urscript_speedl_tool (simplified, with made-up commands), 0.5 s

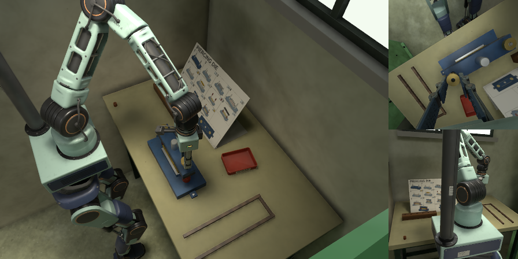R -14 912 550, -1 100 0, -23 0 97, 34. Base. Camera 1099, 1 80 60, 100 -2 0

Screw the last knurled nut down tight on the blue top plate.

speedl(in_tool([0.000, 0.000, 0.020, 0.00, 0.00, 0.00]), a=5)
rq_move(255)
set_base([0.000, 0.000, 0.000])
